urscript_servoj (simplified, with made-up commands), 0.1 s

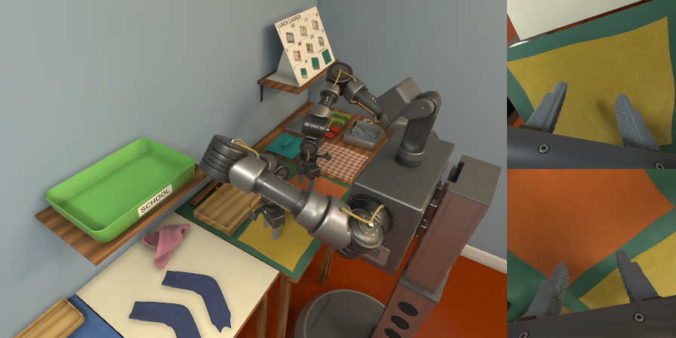R joints 111 12 -115 125 -62 6 135, 404 -104 106, 0 0 -100, -90 43 0, 56. L joints 116 20 -127 135 -53 -1 -99, 380 176 89, 0 0 -100, 90 -43 0, 56. Torso joints 686. Base. Camera -58 823 991, 49 -61 -62, -78 -62 -1
right: servoj([1.9402, 0.2175, -1.9996, 2.1832, -1.0900, 0.1037, 2.3592])
right: rq_move(125)
left: servoj([2.0195, 0.3418, -2.2249, 2.3485, -0.9293, -0.0108, -1.7261])
left: rq_move(125)
set_torso([0.686])
set_base([0.000, 0.000, 0.0000])

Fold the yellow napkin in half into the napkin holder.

right: servoj([1.9117, 0.1225, -1.9930, 2.1336, -1.0784, 0.0913, 2.2336])
right: rq_move(139)
left: servoj([1.9787, 0.3923, -2.1937, 2.3568, -0.9920, -0.0320, -1.5773])
left: rq_move(139)
set_base([0.000, 0.000, -0.0005])
